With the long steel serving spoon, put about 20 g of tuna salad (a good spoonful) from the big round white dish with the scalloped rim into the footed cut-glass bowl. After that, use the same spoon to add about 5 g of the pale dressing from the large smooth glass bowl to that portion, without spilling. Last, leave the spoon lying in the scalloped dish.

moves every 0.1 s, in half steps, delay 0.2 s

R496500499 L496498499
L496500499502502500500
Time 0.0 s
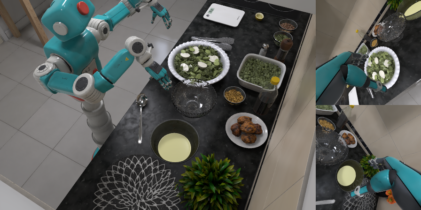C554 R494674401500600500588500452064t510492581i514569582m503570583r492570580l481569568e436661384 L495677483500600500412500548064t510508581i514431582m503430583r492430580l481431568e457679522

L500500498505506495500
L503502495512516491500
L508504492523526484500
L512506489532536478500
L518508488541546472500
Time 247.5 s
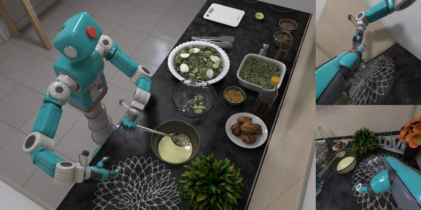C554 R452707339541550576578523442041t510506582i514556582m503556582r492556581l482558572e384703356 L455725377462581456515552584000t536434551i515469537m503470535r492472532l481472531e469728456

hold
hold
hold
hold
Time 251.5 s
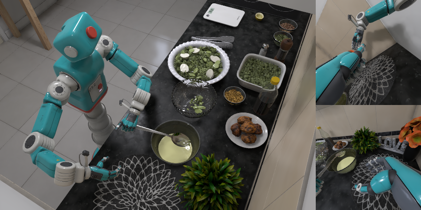C554 R452707339541550576578523442041t510506582i514556582m503556582r492556581l482558572e384703356 L455725377462581456515552584000t536434551i515469537m503470535r492472532l480472531e469728456

hold
hold
L500500502498500502500
L502500502497500507500
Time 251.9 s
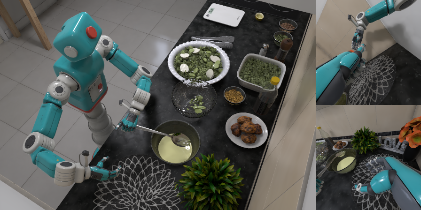C554 R452707339541550576578523442041t510506582i514556582m503556582r492556581l482558572e384703356 L455725377462581456515552584000t536434551i515469537m503470535r492472532l480472531e469728456

L506504499497498515500
L508506498497496521500
L510508500495494522500
L510510500494496520500
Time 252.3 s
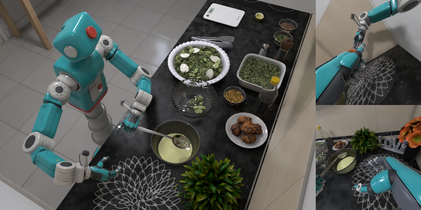C554 R452707339541550576578523442041t510506582i514556582m503556582r492556581l482558572e384703356 L456726376456578455510555583000t536434551i515469537m503470535r492472532l480472531e469729456

L506516501495498513500
L504518501497498507500
L503516503498498502500
L501514504498498500500
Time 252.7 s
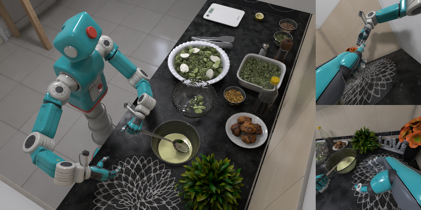C554 R452707339541550576578523442041t510506582i514556582m503556582r492556581l482558572e384703356 L458729376448570451501558581000t536434551i515469537m503470535r492472532l480472531e466732456

hold
L498502502
hold
hold
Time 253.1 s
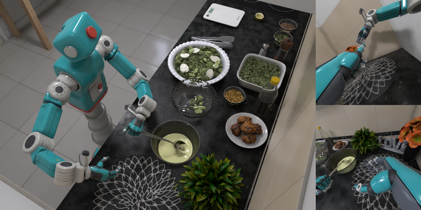C554 R452707339541550576578523442041t510506582i514556582m503556582r492556581l482558572e384703356 L458731375447569450500559581000t536434551i515469537m503470535r492472532l480472531e465734456

L499498504500500500500
hold
hold
hold
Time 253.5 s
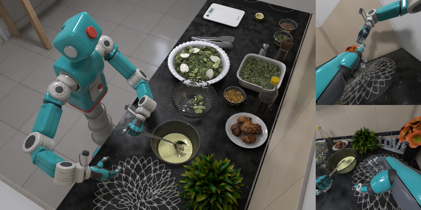C554 R452707339541550576578523442041t510506582i514556582m503556582r492556581l482558572e384703356 L458731375447569450500559581000t536434551i515469537m503470535r492472532l480472531e465734456

hold
hold
hold
hold
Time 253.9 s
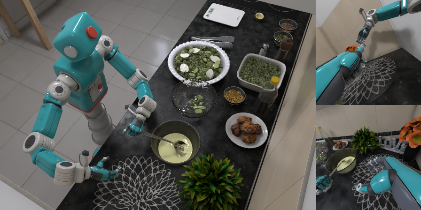C554 R452707339541550576578523442041t510506582i514556582m503556582r492556581l482558572e384703356 L459731375447569450499559581000t536434551i515469537m503470535r492472532l480472531e465734456

hold
hold
hold
hold
